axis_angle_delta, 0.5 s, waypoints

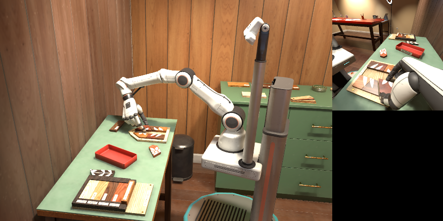R 576 95 35, -49 -22 -85, -27 96 -9, 26, tips 21 34 176, 21 100 178, 9 64 89, -15 61 80, -32 60 72. Base. Camera -209 1597 874, 36 -84 -40, -92 -40 1

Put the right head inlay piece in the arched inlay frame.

position: 0.0 -0.4 -0.2; rotation: 0.06 -0.88 -0.47 0.7; gripper: 1.2; thumb: 0.1 1.2 -0.2; index: 0.1 -1.2 -0.2; middle: 0.0 0.0 0.0; ring: 0.0 0.0 0.0; little: 0.1 0.0 0.0
base: 0.0 0.0 0.0
